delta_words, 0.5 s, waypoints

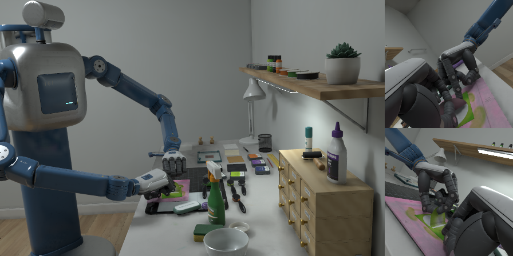R -151 587 1444, 38 78 50, 67 -60 44, 0, tips 30 63 114, 24 71 178, 8 62 105, -14 57 94, -32 55 85. L -135 573 1498, 4 81 -59, -7 59 80, 0, tips 24 -55 155, 27 -75 157, 9 -61 105, -14 -57 94, -30 -56 85. Camera 1367, -1 20 98, 100 6 0

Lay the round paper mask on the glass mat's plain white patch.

R left 1 down 4 away 1 tipaway 0t500501499i500503500m500500500r500500500l500500500 L up 4 near 5 tipaway 3t501495498i501506497m500500491r500500492l501499493
